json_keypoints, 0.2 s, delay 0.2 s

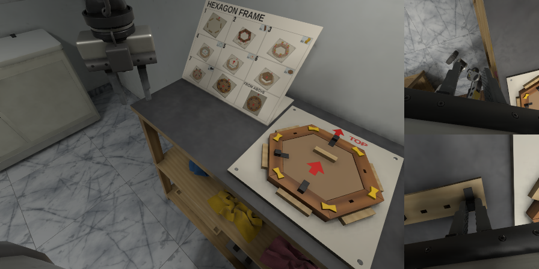R 293 -393 34, 0 -1 -100, 50 86 -1, 13. L 390 230 211, 0 0 -100, 50 -87 0, 38. Base. Camera 116 19 445, 65 16 -75, 25 -97 0
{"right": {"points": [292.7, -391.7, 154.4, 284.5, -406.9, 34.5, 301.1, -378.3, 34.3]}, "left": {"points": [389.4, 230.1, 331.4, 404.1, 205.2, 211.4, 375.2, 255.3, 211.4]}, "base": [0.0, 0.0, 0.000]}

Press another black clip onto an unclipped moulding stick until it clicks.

{"right": {"points": [310.9, -373.8, 201.1, 307.4, -383.8, 81.2, 315.5, -365.6, 81.1]}}
